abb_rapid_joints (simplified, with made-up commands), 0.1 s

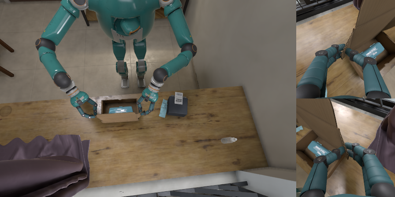R joints 57 56 -26 94 67 -56 88, 655 -211 532, 61 44 -66, 60 -80 1, 0, tips 0 -9 145, 12 4 145, -12 8 147. L joints 68 39 -35 93 47 -63 107, 658 56 528, 60 -43 -67, -59 -81 -1, 0, tips 0 7 144, 12 -6 146, -12 -13 146. Torso joints 438. Base. Camera 866 31 1354, -32 7 -94, 9 99 5
T_ROB_R: MoveAbsJ [57.3,56.4,-25.7,94.3,67.1,-56.3,88.1], v10, fine, tool0;
T_ROB_R: g_MoveTo 0.0;
T_ROB_R: Set_thumb [0.0,-9.3,144.6];
T_ROB_R: Set_index [11.5,4.4,144.9];
T_ROB_R: Set_middle [-11.5,8.2,146.6];
T_ROB_L: MoveAbsJ [68.2,38.8,-35.4,93.5,47.1,-63.4,106.6], v10, fine, tool0;
T_ROB_L: g_MoveTo 0.0;
T_ROB_L: Set_thumb [0.0,6.7,144.2];
T_ROB_L: Set_index [11.5,-6.0,145.7];
T_ROB_L: Set_middle [-11.5,-12.8,146.3];
Set_torso [437.8];
Set_base [0.0,0.0,0.0];

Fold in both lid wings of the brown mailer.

T_ROB_R: MoveAbsJ [56.4,54.8,-26.5,100.7,53.8,-59.0,105.9], v300, fine, tool0;
T_ROB_R: Set_thumb [0.0,3.2,138.2];
T_ROB_R: Set_index [11.5,-3.0,141.4];
T_ROB_R: Set_middle [-11.5,-5.8,140.4];
T_ROB_L: MoveAbsJ [67.7,35.2,-36.4,97.3,34.7,-69.2,120.5], v200, fine, tool0;
T_ROB_L: Set_thumb [0.0,-4.4,138.2];
T_ROB_L: Set_index [11.5,2.6,141.5];
T_ROB_L: Set_middle [-11.5,-1.7,141.6];
